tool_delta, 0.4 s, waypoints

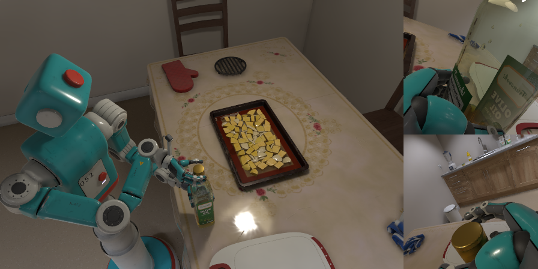R -46 640 472, 97 21 12, 12 0 -99, 49, tips 10 1 81, 18 59 82, 5 61 82, -7 29 41, -14 27 36. L -58 805 472, 32 23 -92, -94 -1 -33, 58, tips 11 -1 83, 14 -69 81, 3 -67 83, -8 -68 81, -19 -68 68. Camera 1681, -5 72 69, 100 7 0

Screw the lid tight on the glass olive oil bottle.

R500500500502500499497t500502501i498501500m499499501r501497504l500499502 L498500500500500499485t506452487i499525502m500516499r500505501l500500500
